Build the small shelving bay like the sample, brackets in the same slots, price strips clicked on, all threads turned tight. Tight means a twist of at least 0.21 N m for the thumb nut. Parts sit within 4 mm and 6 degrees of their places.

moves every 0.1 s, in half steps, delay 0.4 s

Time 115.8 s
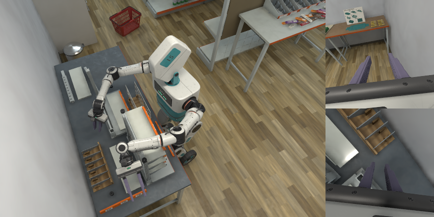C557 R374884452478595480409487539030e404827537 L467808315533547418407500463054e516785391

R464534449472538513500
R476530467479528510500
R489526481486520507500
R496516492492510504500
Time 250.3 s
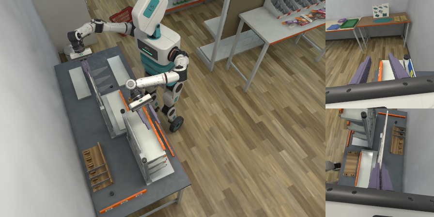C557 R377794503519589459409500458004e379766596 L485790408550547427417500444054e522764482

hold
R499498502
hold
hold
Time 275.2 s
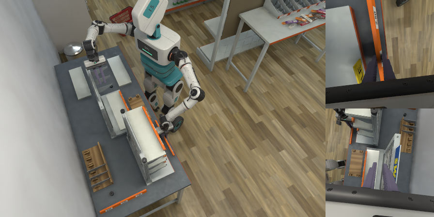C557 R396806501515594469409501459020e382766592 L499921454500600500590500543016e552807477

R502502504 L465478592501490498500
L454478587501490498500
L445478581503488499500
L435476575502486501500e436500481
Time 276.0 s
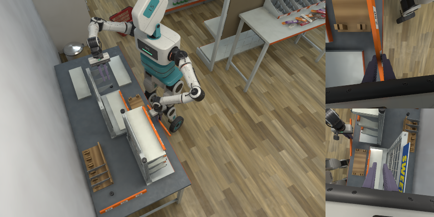C557 R401806506515594469409501459020e379764598 L486909488501600501583499556016e552806476

L422464549500486500500e416494499
L433466549502488501500
L446468548502492501500
L462474539502496501500
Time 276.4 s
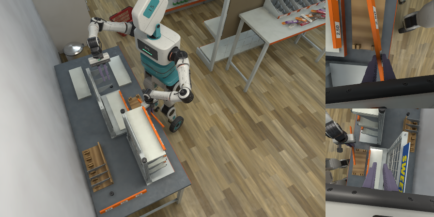C557 R401806506515594469409501459020e379765598 L469902501501600501576498564016e534805473

L475484529500498500500
L487492515
hold
hold
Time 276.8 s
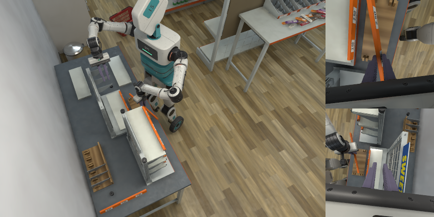C557 R401806506515594469409501459020e379765598 L455895512501600502571498570016e517804474

hold
hold
B500500496
B499500488
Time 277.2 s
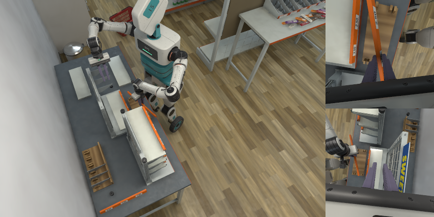C557 R401806506515594469409501459020e379765598 L453893515501600502571498571016e512804475

B497500479
L499500502 B496500470
R498498503 B496500462
B495500455
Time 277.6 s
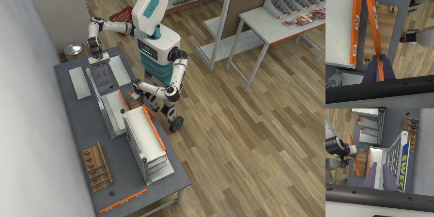C557 R400806507515594469409501459020e379765599 L452893515501600502571498570016e512804474

B494500448
B493501441
L499500502 B493501436
L499500502 B492500431
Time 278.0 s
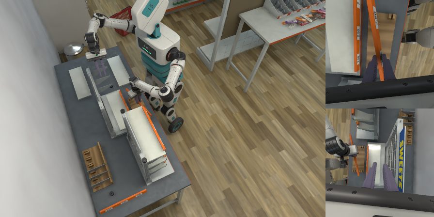C557 R394806516512594468406501467020e380765610 L446893520501600502577498564016e502804474

B492500427
R501500503 B491501423
B491501421
B491501420
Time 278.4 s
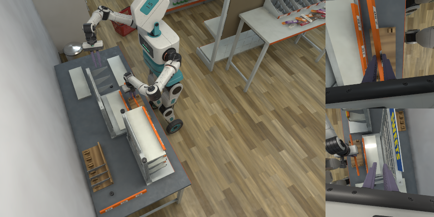C557 R381806540505594466401501487020e386765631 L433894533502600502588498547016e481804477

R499500502 B491501419
B491501419
B491500421
R501500498 B492500424
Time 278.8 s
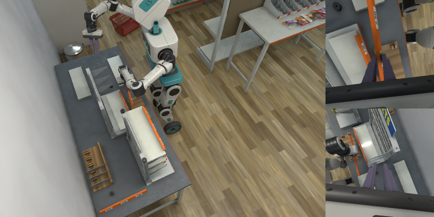C557 R373806571497594465401501511020e399765658 L422894552502600501597498525016e456804485

B492501427
B492501431
B492500435
B493500441
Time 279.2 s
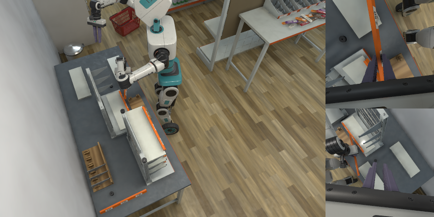C557 R372806604489594467406501535020e419765682 L415894573502600500600498500016e431804500

B494500448
B495500455
R499500497 B496500462
B497501470
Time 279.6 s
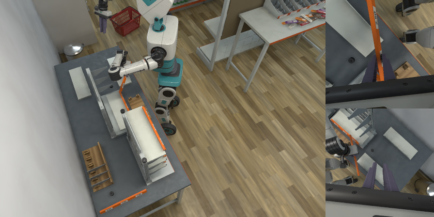C557 R379806631482594470415501553020e441765698 L414894592502600500598498479016e414804518

L499500497 B498501478
R499500497 B499500487
R499500497
hold
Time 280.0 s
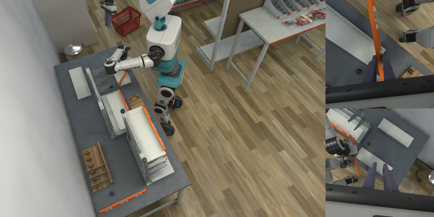C557 R385806647478594473423501564020e457765706 L415894604502600500594498467016e405804532

R498500499
hold
hold
L501502506498498499500
